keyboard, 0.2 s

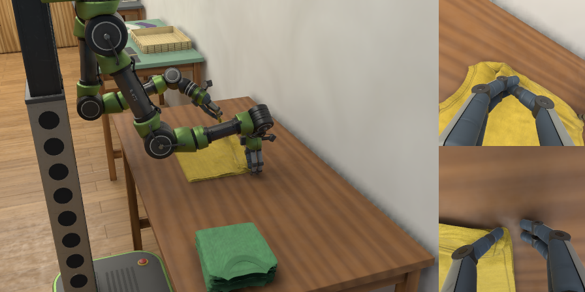R 100 857 1600, 0 100 0, 30 0 -95, 27, tips 0 -23 146, 12 21 147, -12 21 146. L -24 766 1904, 61 77 20, 56 -24 -79, 0, tips 0 -2 143, 12 3 143, -12 -5 147. Base. Camera 876, -1 43 90, 100 3 0

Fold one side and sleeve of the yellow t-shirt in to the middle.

L> a13 f12 s5 i1 l2
